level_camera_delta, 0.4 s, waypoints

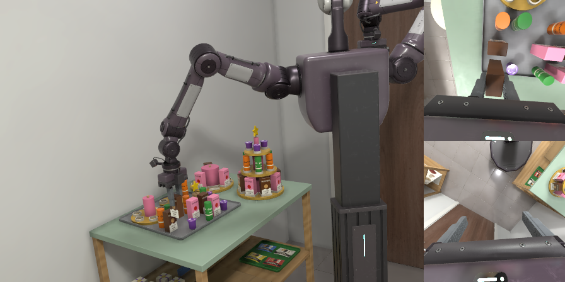R 678 208 1918, 0 100 0, -100 0 -1, 110. L -198 594 1552, 0 100 0, 64 0 76, 29. Base. Camera 730, -2 23 97, 99 10 0

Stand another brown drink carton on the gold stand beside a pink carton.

R500500500500500500500 L502483504500501500495 B500500500
